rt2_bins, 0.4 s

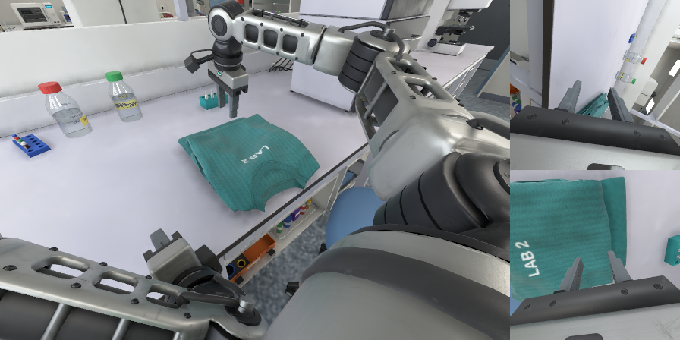R 544 -387 152, 22 -6 -97, 97 -8 22, 46. L 321 -69 73, 89 -3 -45, 45 1 89, 49. Base. Head -45 41. Camera 100 -59 396, 54 -53 -66, -70 -71 0

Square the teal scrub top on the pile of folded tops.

0 154 116 114 129 142 125 148 128 128 128 128 128 128 141 128 128 128 128 128
